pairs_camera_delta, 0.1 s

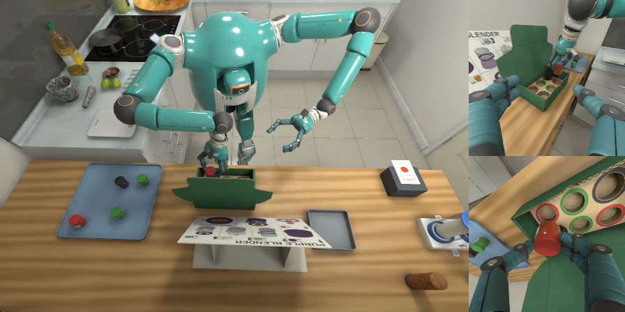R -95 58 852, -24 72 66, 88 44 -16, 35, tips 0 -26 145, 12 26 146, -12 25 146. L 170 -66 824, -83 55 -8, -52 -72 46, 84, tips 0 51 145, 12 -50 146, -12 -50 147. Base. Camera 882, -1 -53 -85

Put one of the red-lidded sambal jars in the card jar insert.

R: position x=-3 y=+2 z=+4 grip=-15 thumb thumb_x=+0 thumb_y=+13 thumb_z=-4 index index_x=+0 index_y=-13 index_z=-3 middle middle_x=+0 middle_y=-11 middle_z=-3 | L: position x=+0 y=+0 z=+0 grip=+1 thumb thumb_x=+0 thumb_y=+0 thumb_z=+0 index index_x=+0 index_y=+0 index_z=+0 middle middle_x=+0 middle_y=+0 middle_z=+1
